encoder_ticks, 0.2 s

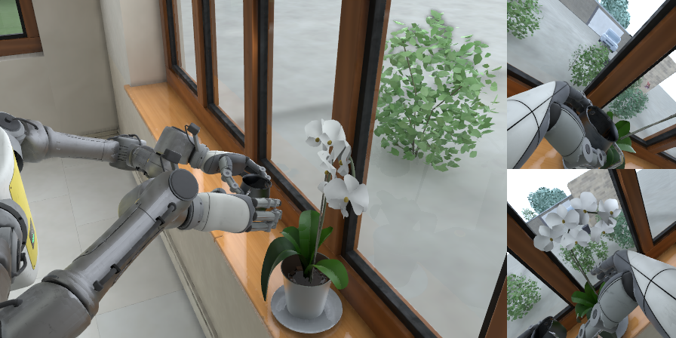R joints -13 106 33 127 -108 41 -55, 535 -295 1081, 54 71 -46, 76 -64 -9, 104, tips 9 -10 133, 25 112 135, 7 113 135, -11 113 131. L joints 55 30 -53 120 18 -66 139, 637 -106 972, 20 -92 -34, -94 -27 18, 66, tips 12 -10 134, 25 -90 135, 7 -93 135, -11 -93 131. Torso joints 567. Camera 231 -1024 1617, 35 79 -51, 91 -40 0
1898,3259,2419,3491,823,2515,1417,104,9,-10,133,25,112,135,7,113,135,-11,113,131,2679,2384,1445,3412,2248,1298,3626,66,12,-10,134,25,-90,135,7,-93,135,-11,-93,131,567

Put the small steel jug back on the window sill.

1898,3259,2418,3492,820,2515,1419,104,9,-10,133,25,112,135,7,113,135,-11,113,131,2609,2461,1472,3448,2218,1381,3598,51,14,-35,131,24,-76,134,7,-84,134,-11,-90,131,568
